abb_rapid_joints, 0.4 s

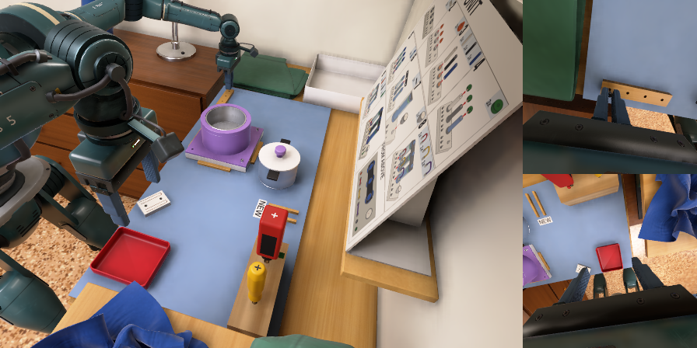R joints 116 22 -92 92 114 -97 70, 431 -53 291, 1 1 -100, 1 -100 -1, 76. L joints 68 95 -84 72 97 -76 -25, 298 679 50, -1 0 -100, 0 -100 0, 8. Torso joints 390. Base. Camera 668 -296 654, -15 68 -71, 96 28 7
T_ROB_R: MoveAbsJ [115.8,22.3,-91.6,91.8,114.0,-96.9,70.4], vmax, fine, tool0;
T_ROB_R: g_MoveTo 75.8;
T_ROB_L: MoveAbsJ [68.5,95.3,-84.3,71.5,96.6,-76.1,-24.5], vmax, fine, tool0;
T_ROB_L: g_MoveTo 7.8;
Set_torso [389.6];
Set_base [0.0,0.0,0.0];

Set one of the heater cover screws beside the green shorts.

T_ROB_L: MoveAbsJ [67.6,94.9,-85.3,71.2,97.3,-74.3,-24.6], vmax, fine, tool0;
T_ROB_L: g_MoveTo 0.0;
